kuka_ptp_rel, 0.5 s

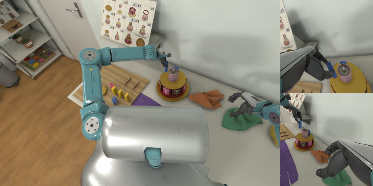R joints 51 43 -30 115 68 -80 38, 481 -147 293, -14 40 -90, 94 33 0, 63, tips 15 8 124, 21 85 125, 4 86 125. L joints 113 50 -116 97 61 -53 97, 610 271 269, 17 -30 -94, -87 -49 0, 16, tips 15 -25 124, 15 -67 125, 7 -45 62. Torso joints 340. Base. Camera -7 -57 990, 41 39 -83, 55 -83 -12

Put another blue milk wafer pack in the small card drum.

R: PTP_REL {A1 0.18, A2 -0.02, A3 0.02, A4 0.07, A5 0.06, A6 -0.16, A7 0.12}
R: GRIP(63.1)
L: PTP_REL {A1 -2.95, A2 0.01, A3 -2.14, A4 -0.43, A5 -4.43, A6 4.98, A7 3.96}
L: GRIP(0.8)
SET_torso({t1 -1.0})
